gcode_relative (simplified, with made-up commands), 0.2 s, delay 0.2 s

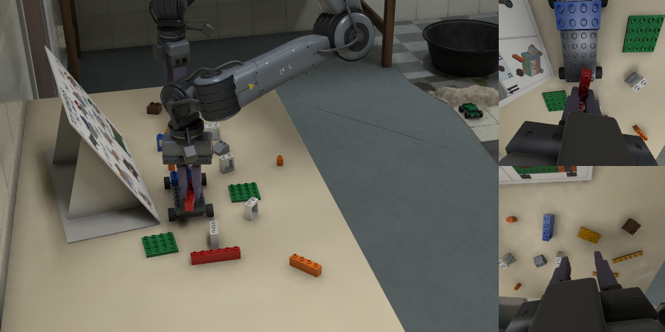R 169 -140 128, 0 0 -100, 0 -100 0, 45. L 305 258 81, 0 1 -100, -87 50 0, 14. Base. Camera 806 1546 925, -38 -78 -50, -89 45 -3

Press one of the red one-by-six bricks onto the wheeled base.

T2 G91 G1 X-10.7 Y-13.7 Z0.2 A-0.1 B0.0 C3.3 S0.4
